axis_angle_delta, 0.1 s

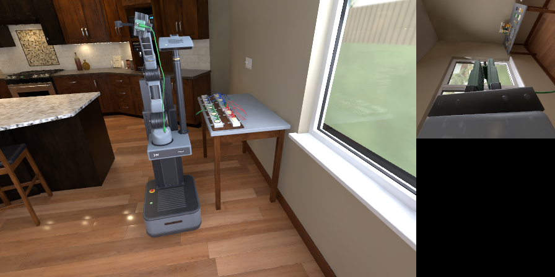R 420 3 1540, 100 1 -4, -3 -26 -97, 11. Base. Camera 1476 93 1499, -88 15 -45, 19 98 -4

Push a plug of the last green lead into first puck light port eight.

position: 0.1 0.0 0.0; rotation: 0.70 0.60 -0.39 0.1; gripper: 0.0
base: -0.3 0.0 0.0
